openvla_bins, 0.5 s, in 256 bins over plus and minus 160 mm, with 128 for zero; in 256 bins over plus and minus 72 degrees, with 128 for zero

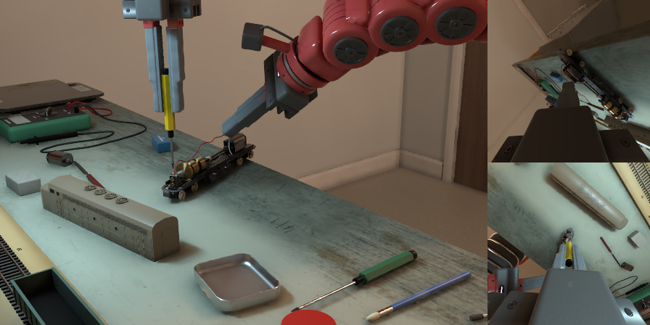R -89 -73 730, 3 95 32, -97 -5 23, 10. L -17 -50 865, -60 45 66, 3 84 -55, 0. Camera 1140, -3 -95 -32

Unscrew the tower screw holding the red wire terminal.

127 128 128 130 196 151 2 128 128 128 128 128 128 1
